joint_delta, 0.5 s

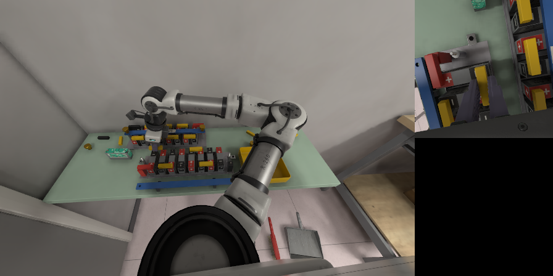R joints 47 99 -82 124 -75 76 -10, 621 166 95, 1 27 -96, 100 -5 0, 13. Torso joints 604. Base. Head -6 48. Camera 248 -9 543, 66 -7 -75, -11 -99 0

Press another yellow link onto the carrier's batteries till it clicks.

R509496494504496499493487 B500500500
